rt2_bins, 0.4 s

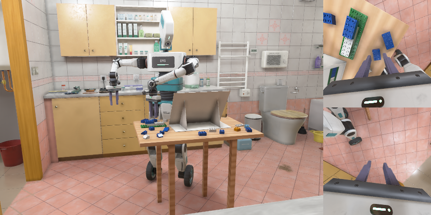R 237 -444 106, 0 0 -100, 83 -55 0, 46. L 378 -4 52, 0 0 -100, -44 -90 0, 46. Base. Camera 2053 667 475, -92 -33 -19, -34 94 -1

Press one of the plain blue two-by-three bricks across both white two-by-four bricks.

0 128 128 128 128 128 128 163 129 130 118 128 128 128 164 128 128 128
